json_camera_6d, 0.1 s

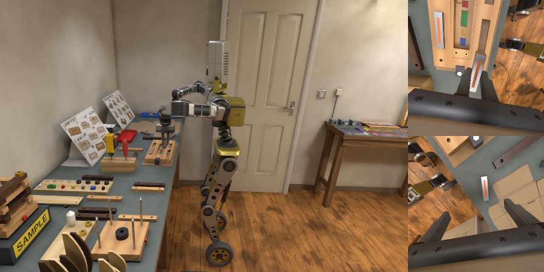R -217 -122 1959, -5 93 35, -95 -16 28, 110. L -243 41 1579, -5 94 35, 100 8 -6, 19. Base. Camera 742, 5 -93 -35
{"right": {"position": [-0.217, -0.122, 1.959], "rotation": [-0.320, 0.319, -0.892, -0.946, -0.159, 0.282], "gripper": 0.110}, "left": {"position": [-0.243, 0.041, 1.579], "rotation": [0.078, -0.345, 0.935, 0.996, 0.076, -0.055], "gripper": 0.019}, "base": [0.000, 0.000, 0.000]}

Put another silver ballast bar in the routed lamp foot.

{"right": {"position": [-0.217, -0.121, 1.960], "rotation": [-0.320, 0.319, -0.892, -0.946, -0.159, 0.282], "gripper": 0.110}, "left": {"position": [-0.236, 0.028, 1.620], "rotation": [0.017, -0.349, 0.937, 0.998, 0.055, 0.002], "gripper": 0.009}, "base": [0.000, 0.000, 0.000]}
